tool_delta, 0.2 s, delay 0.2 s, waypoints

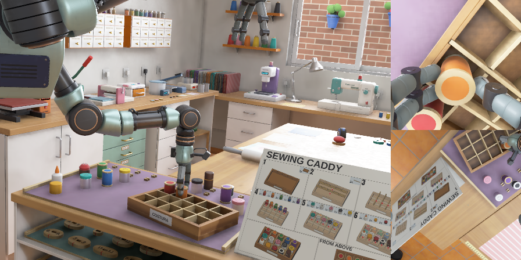R 147 22 1303, 0 100 0, -36 0 93, 126, tips 0 -75 146, 12 74 147, -12 74 147. L -5 519 1499, 0 100 0, -11 0 -99, 30, tips 0 25 145, 12 -23 146, -12 -22 146. Base. Camera 1436, 2 21 98, 100 -7 0

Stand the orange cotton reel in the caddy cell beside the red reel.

R500500500500500500500t500500500i500500500m500500500 L500500500500500499509t500504500i500496500m500494500 B500500500
